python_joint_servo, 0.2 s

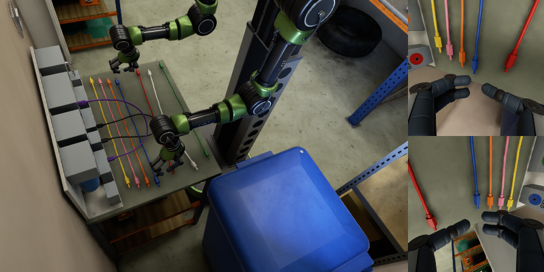R joints 4 -3 94 -12 -111 0, 447 -296 69, 33 -22 -92, 94 0 33, 18, tips 0 -18 129, 12 17 130, -12 17 130. L joints -2 -3 94 -10 -111 5, 454 257 69, 35 20 -92, -94 2 -35, 17, tips 0 18 130, 12 -16 131, -12 -17 131. Torso joints 767. Base. Camera 640 678 1084, -33 -42 -84, -89 43 14
right.servo_j([0.072, -0.057, 1.641, -0.211, -1.931, -0.003])
right.gripper.move(0.018)
right.move_thumb(0.000, -0.018, 0.129)
right.move_index(0.012, 0.017, 0.130)
right.move_middle(-0.012, 0.017, 0.130)
left.servo_j([-0.026, -0.053, 1.638, -0.169, -1.931, 0.080])
left.gripper.move(0.017)
left.move_thumb(0.000, 0.018, 0.130)
left.move_index(0.012, -0.016, 0.131)
left.move_middle(-0.012, -0.017, 0.131)
torso.move(0.767)
base.move(0.000, 0.000, 0.000)

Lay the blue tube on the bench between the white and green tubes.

right.servo_j([0.065, 0.020, 1.563, -0.222, -1.941, 0.001])
right.gripper.move(0.017)
right.move_thumb(0.000, -0.018, 0.130)
right.move_index(0.012, 0.018, 0.130)
left.servo_j([-0.022, 0.029, 1.555, -0.180, -1.942, 0.073])
left.move_thumb(0.000, 0.017, 0.130)
left.move_middle(-0.012, -0.016, 0.131)
